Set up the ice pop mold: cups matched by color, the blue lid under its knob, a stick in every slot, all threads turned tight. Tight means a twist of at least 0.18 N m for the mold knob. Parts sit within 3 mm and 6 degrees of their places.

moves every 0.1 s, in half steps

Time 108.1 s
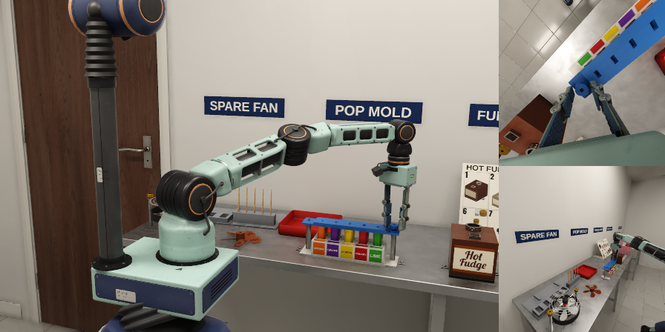C512 R612623618500600500434500575039e530558588

R499500498500458500500
R500500500500430500500
R502500499500408500500
R500500500500398500500
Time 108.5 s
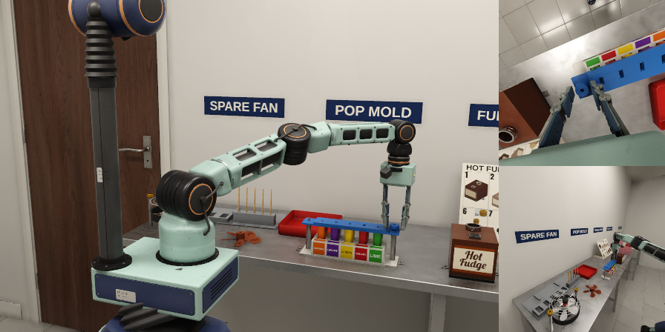C512 R612623618500600500407500536039e530557588

R500500500500392500500
R500500500500390500500
R500500500500392500500
R500500500500392500500
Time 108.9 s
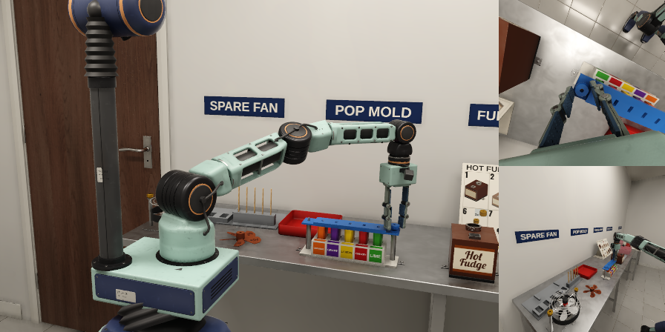C512 R612623618499600500406500466039e530556588

R500500500500390500500
R500500500500392500500
R500500500500394500500
R498500501500392500500
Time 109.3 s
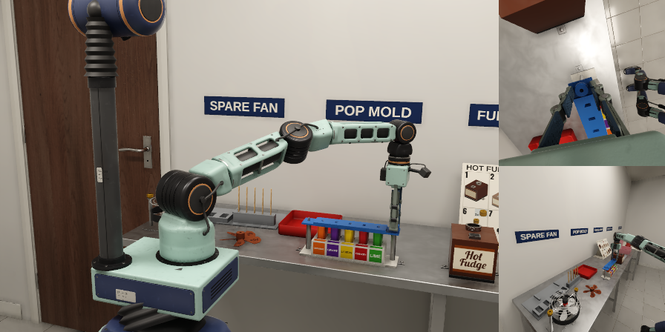C512 R612623618499600500471500404039e530556587

R500500500502394499500
R500500500502394499500
R500500500500390500500e502492493
R500500500499392498500
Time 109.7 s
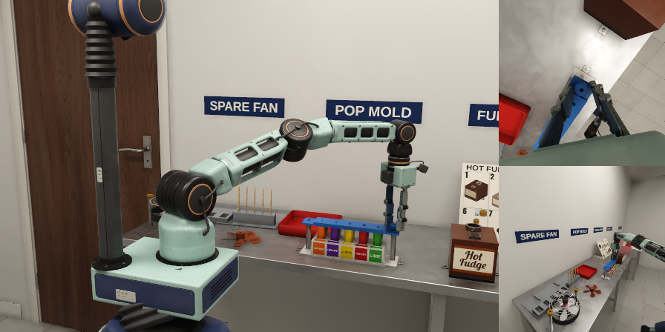C512 R612623618499600500551501414039e530554586

R500498500500394500500
R500500500500392500500
R502502499500394500500
R498500501500394500500
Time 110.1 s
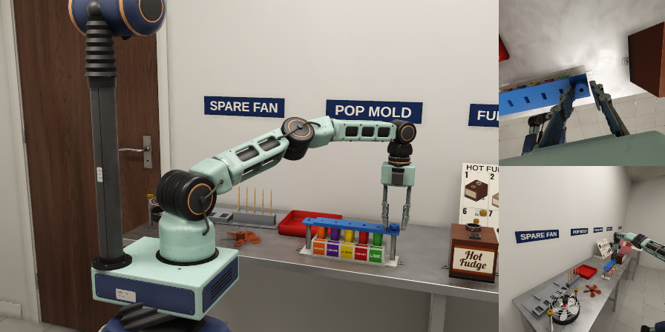C512 R612623618499600500597501478039e531553586

R500498500500392500500
R502500499500392500500
R501500502502392499500
R500500500502394499500
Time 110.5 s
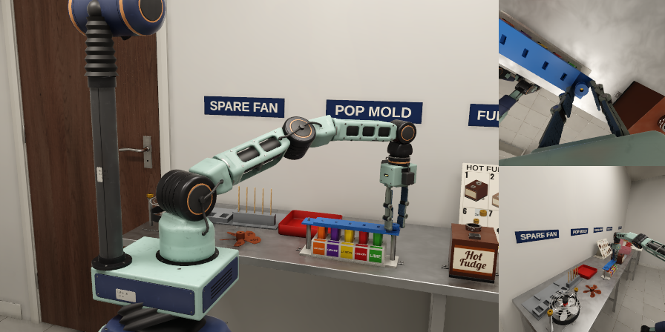C512 R612623618500600500583500556039e531552585

R498498501500390500500
R502500499499396498500
R500502500500410500500
R497500500500434500500
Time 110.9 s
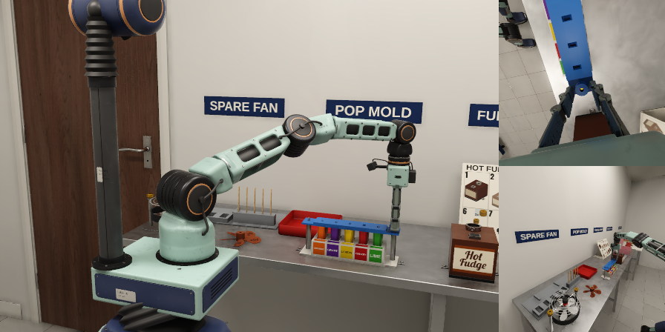C512 R612623618500600501522500598039e531551584

R500500500500464500500
hold
hold
R500500500500502500484
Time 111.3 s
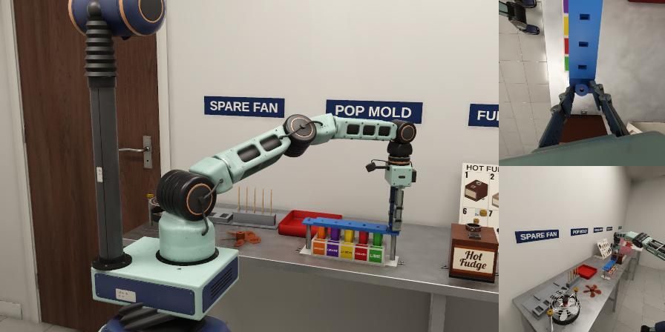C512 R612623618500600501506499600039e531551584

hold
hold
hold
R500500500500502500500
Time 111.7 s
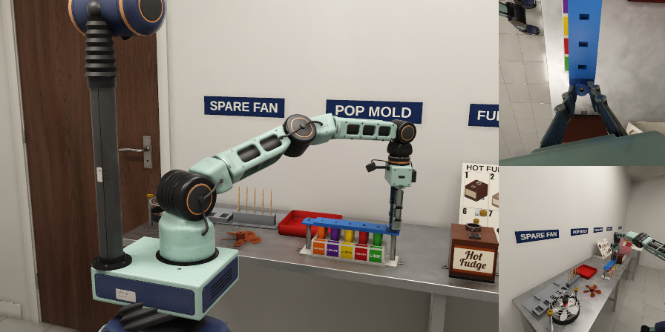C512 R612623618500600501506499600027e531551584

R500500500500528500495
R500500500500560500500
R500500500500586500500
R500500500500606500500e503500500
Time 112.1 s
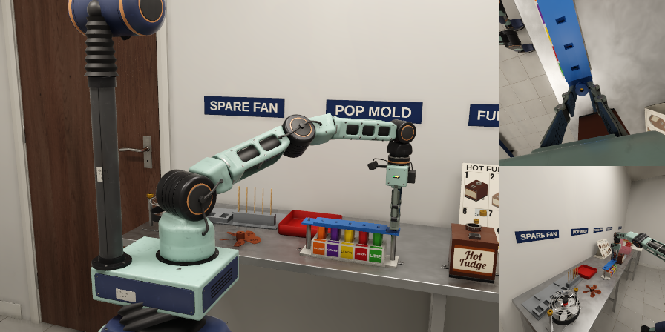C512 R612623618500600501545500589027e531551585

R500500500500614500500
R500500500500614500500
R500500500501612502500
R500500500501616502500
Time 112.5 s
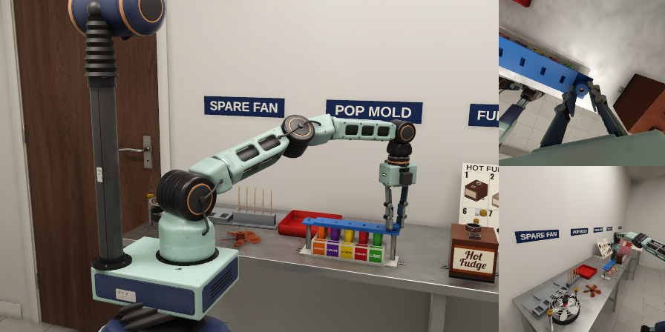C512 R612623618500600500594500534027e530552585

R500500500500616500500
R500500500498614501500
R500500500498616501500
R500500500500614500500
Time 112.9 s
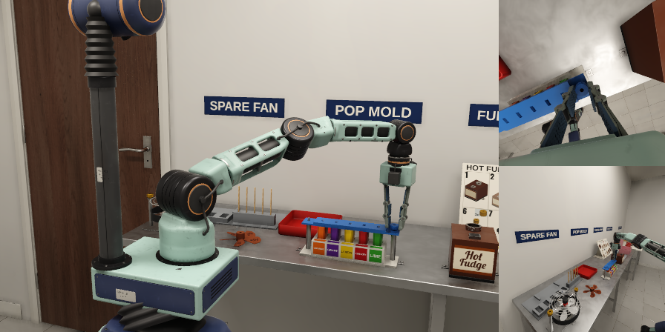C512 R612623618500600500580500440027e530553586

R500500500500616500500
R500500500500616500500
R500500500500614500500
R500500500500612500500
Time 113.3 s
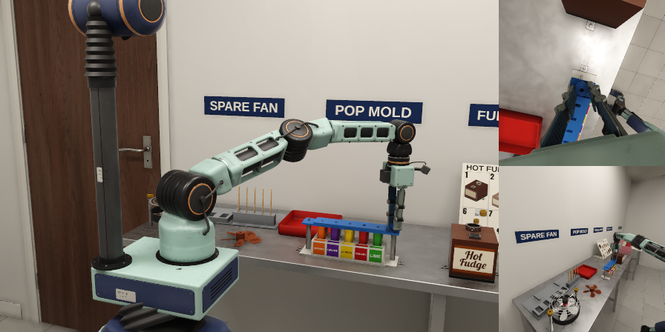C512 R612623618500600500506500400027e530555587

R500498500500604500500
R500498500500590500490
R500498500500564500500
R500498500500536500500
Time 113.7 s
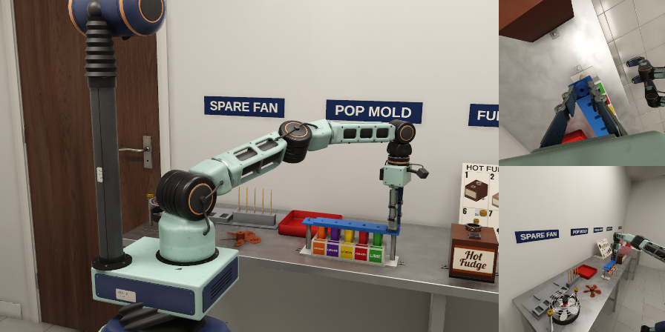C512 R612623618500600500443500418027e530555588

R500498500500524500500
R500498500500520500500
R500498500500520500500
R500498500500520500500
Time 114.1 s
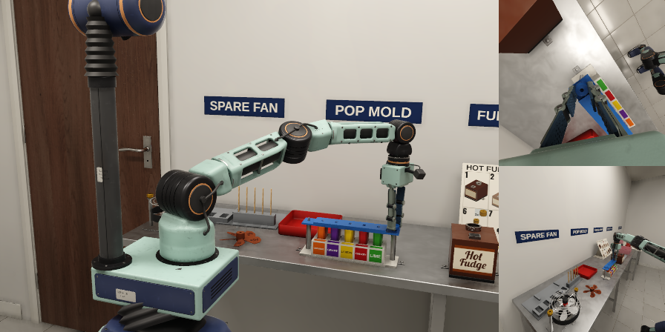C512 R612623618500600500430500428027e530556588

R500498500500520500500
R500498500500520500500
R500498500500522500500
R500498500500522500500
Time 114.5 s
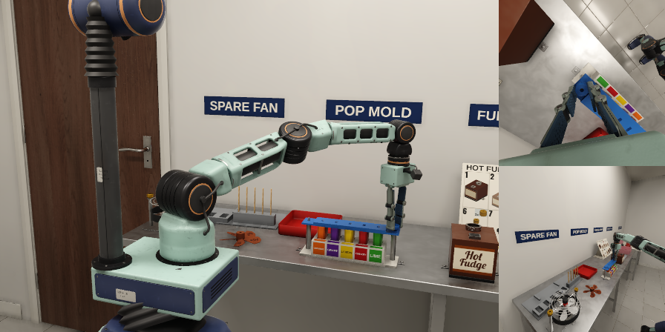C512 R612623618500600500420500440027e530556588

R500498500500516500500
R500498500500512500500
R500500500500500500500
hold
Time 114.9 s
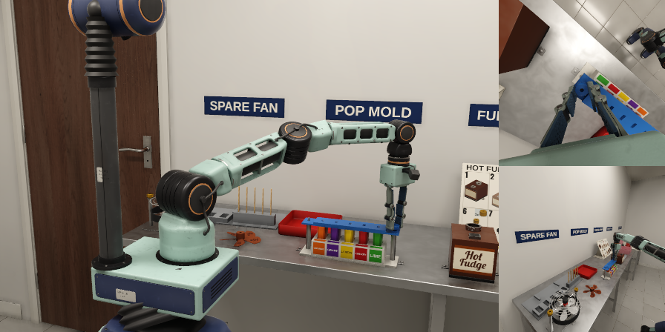C512 R612623618500600500416500446027e530556588

hold
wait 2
R500500500500506500500
R500500500500516500500
R500500500500500500500
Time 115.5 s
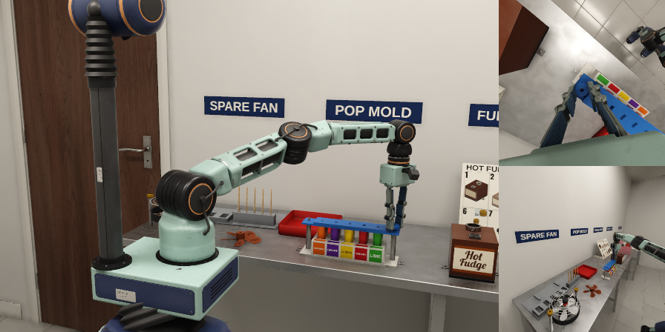C512 R612623618500600500414500449027e530556588

hold
hold
hold
hold
R500500500500506500500
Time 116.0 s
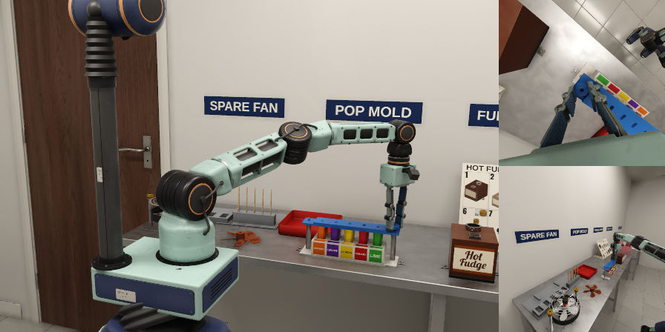C512 R612623618500600500415500447027e530556588

R500500500500514500500
R500500500500500500500
hold
hold
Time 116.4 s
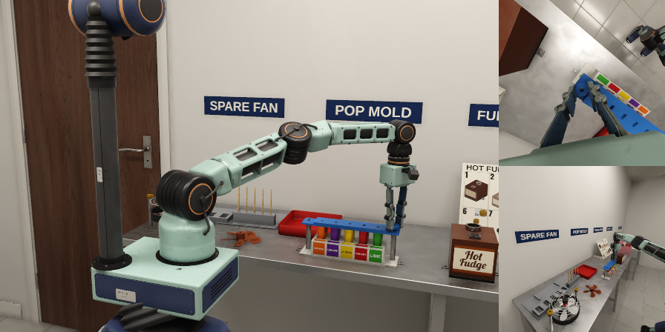C512 R612623618500600500414500448027e530556588

hold
hold
R500500500500498500511
hold
R500500500500498500500
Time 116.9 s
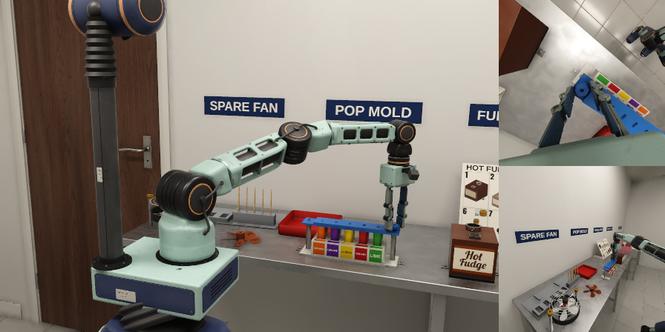C512 R612623618500600500415500448038e530556588

hold
R500498500
R500484500500498500500
R498464501499496498500
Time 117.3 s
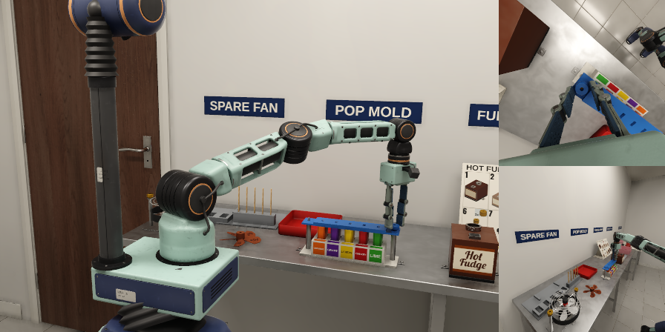C512 R612621618500600500415500447038e530556587

R490448507496486498500
R480442517494476495497
R472444526492468493500
R462450530491466494495
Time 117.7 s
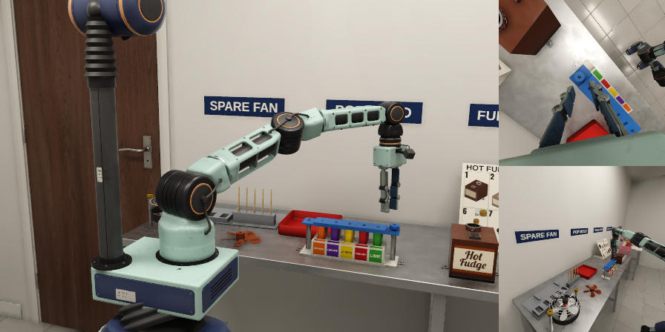C512 R607609622504600496427500431033e525550590

R459458535490466493500
R456462537491466491500
R453466541493466490500
R451468541493466490495
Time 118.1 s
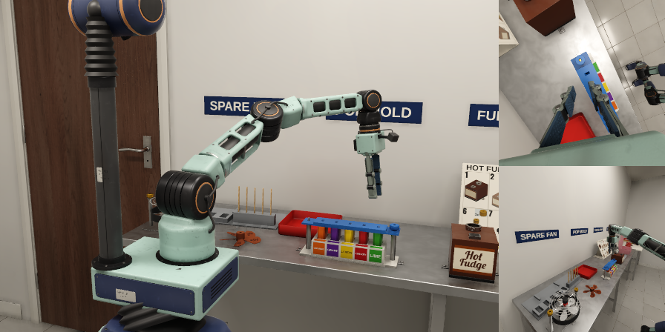C512 R597600631513599492448500415031e511543599

R452472543494466492500
R452476543496466491497
R450480544496466491500
R447482546496466488500
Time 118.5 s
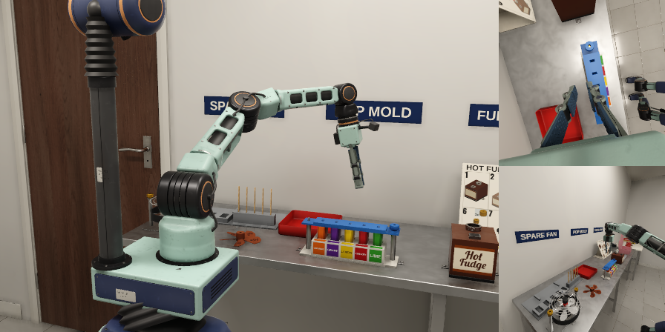C512 R588596639521598493469500405024e495537604

R449488545496466488500
R449492542497466490500
R450496544500466490500
R449498545500466490500
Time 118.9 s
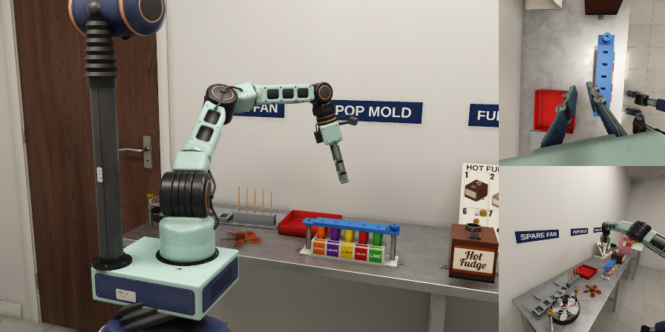C512 R575594650531595500499500400025e479532607

R449502545499466488500
R450504544499468488500
R449506545502466489500
R449506545503466490500
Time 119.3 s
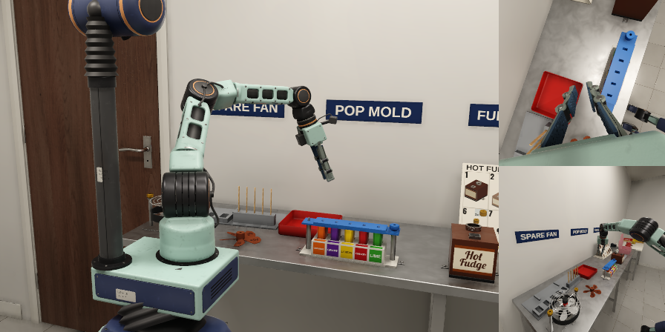C512 R564595660539592509525500403024e465528606

R447506543503466490500
R449506545503466490500
R449508545506466491500
R449512545506466491500
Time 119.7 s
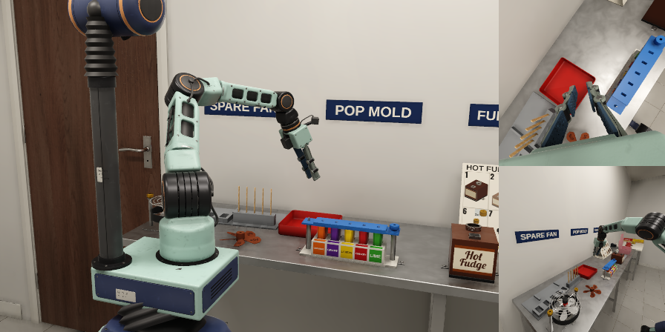C512 R552596670541588523548500413025e454524603

R449514545506466491500
R449516545506466491500e482474476
R449518545509466491500
R450520547509464491500
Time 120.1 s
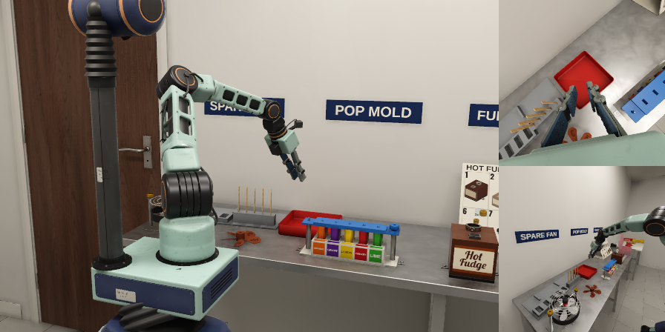C512 R541600680539584538570500428025e450519598

R451522545508466494500
R451522545508466494500
R451524545510466493500
R450526544509466496500
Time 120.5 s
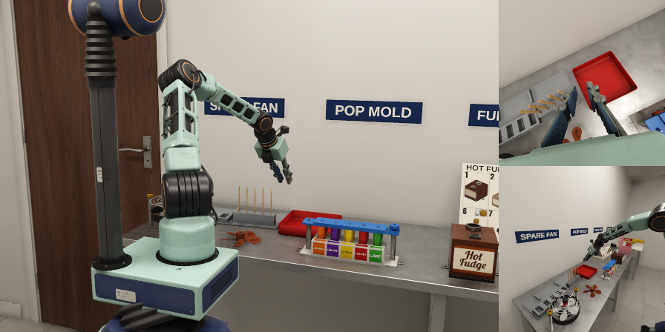C512 R532605689533580550584499446025e453515594

R452526543510466497500
R455524540510466497500
R463520534508474497500
R473514527506482498500
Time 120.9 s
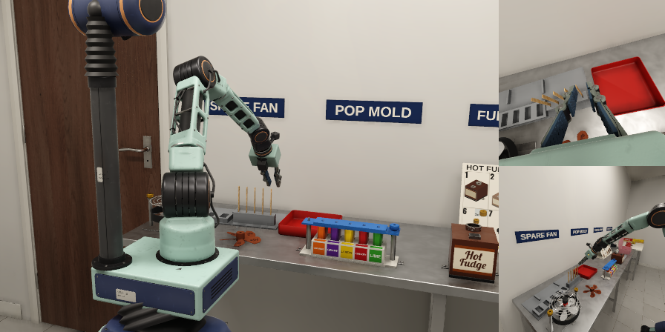C512 R521611698522575563595499468025e463512592

R483510515504488499500
hold
hold
hold
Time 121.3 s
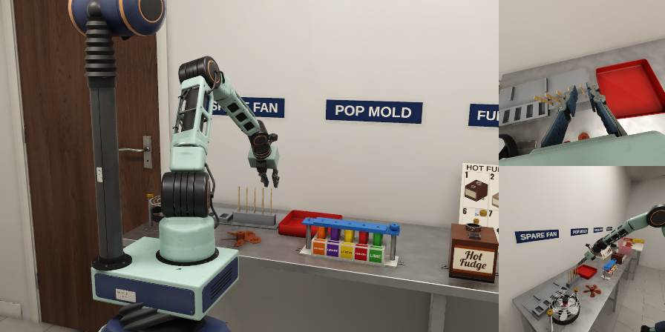C512 R520611699519574564596500471025e467511592

R501508514497500502500
R501516529494502502500
R498530528
R500536517498502501500
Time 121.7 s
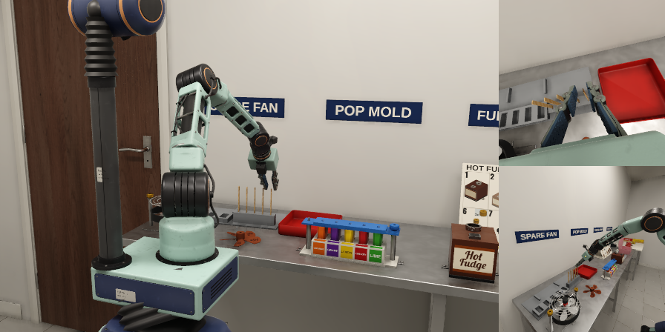C512 R520616704519576562596500470025e464517597

R505534506
R501530502500500500500
R499518498
hold
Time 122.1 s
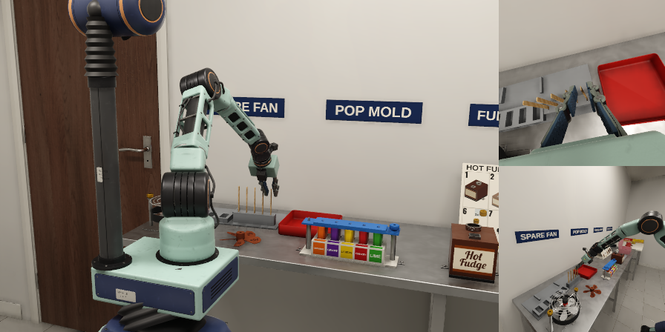C512 R520621705519576562595500470024e466520600

hold
hold
R498500501500500500476
hold
hold
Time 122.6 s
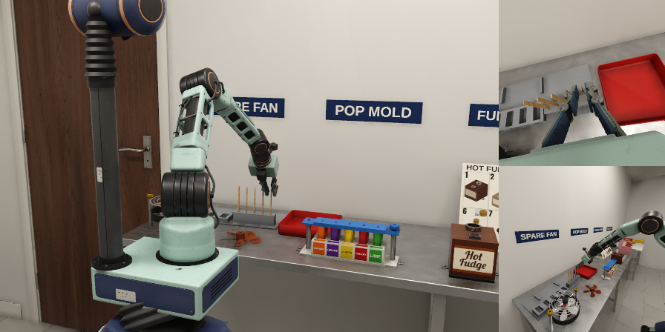C512 R520621705519576562595500470012e466520600

hold
hold
hold
hold
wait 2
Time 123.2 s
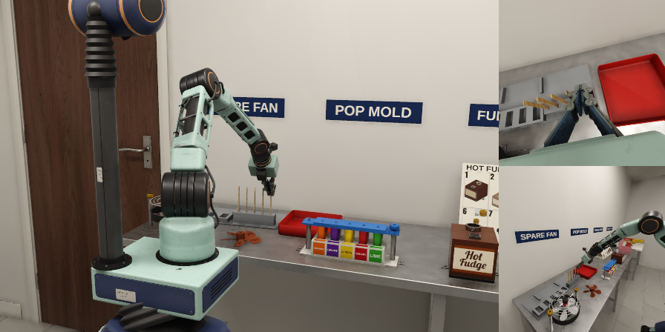C512 R520621705519576562595500470001e466520600

hold
R500482500
R500464500
R500452500
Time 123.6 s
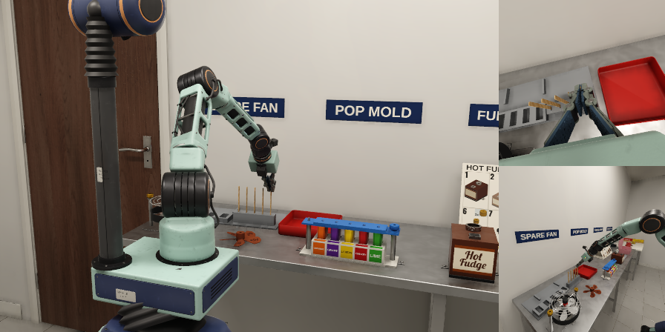C512 R520616705519576562595500470001e465518599

R503454498
R515458484
R529460469
R549462449
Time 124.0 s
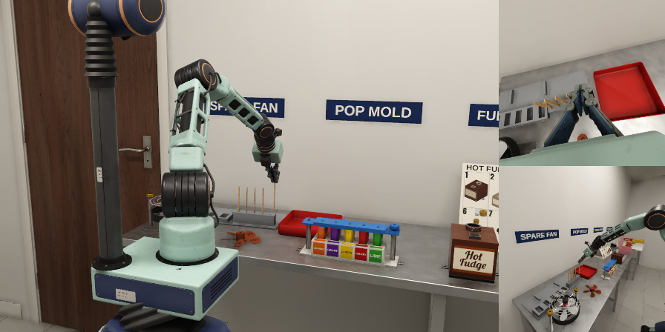C512 R525607700519576562595500470001e464514594

R561466438
R569466428
R567470429500502500500
R570470427
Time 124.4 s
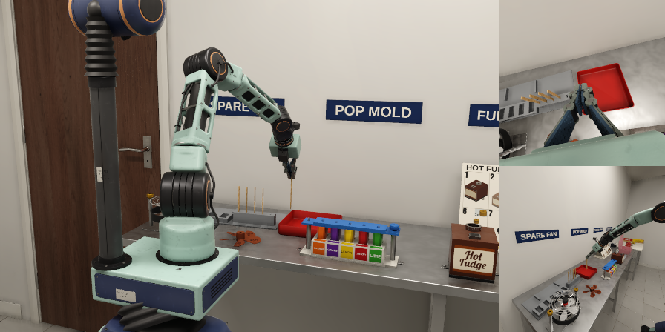C512 R540599685520576562595500469001e471506585

R567472429
R569470428
R569472428
R567472429500502500500
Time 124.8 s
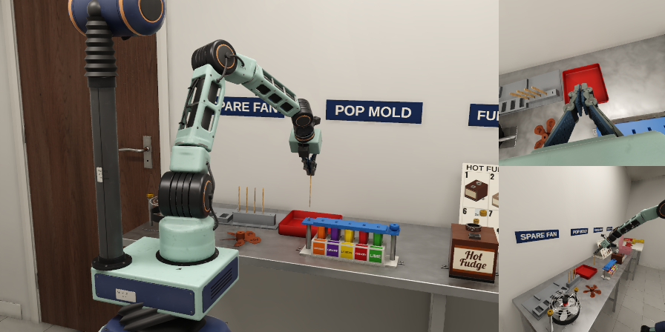C512 R555593668520576562595500469001e477501577

R565474430
R569474428502504499500
R570476427
R570484427502504499500
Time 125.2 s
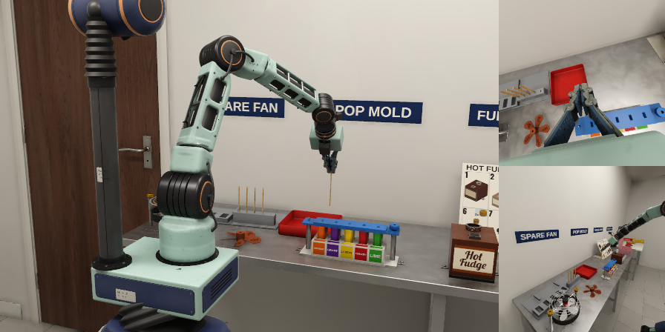C512 R570587652522575562594500467001e483499571

R571490428
R573498427500502500500
R573502427
R573506427500502500500
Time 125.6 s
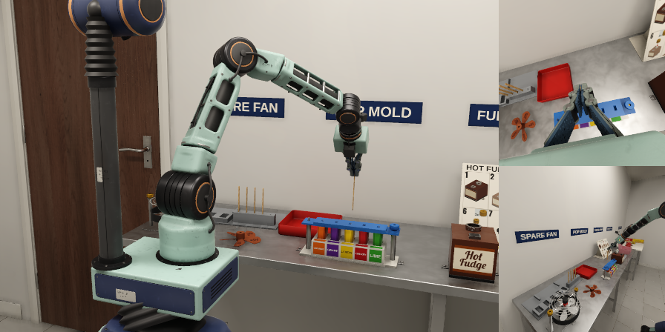C512 R586587636522575562594500466001e491500568

R570510429
R568510430502502499500
R561514438
R539520459
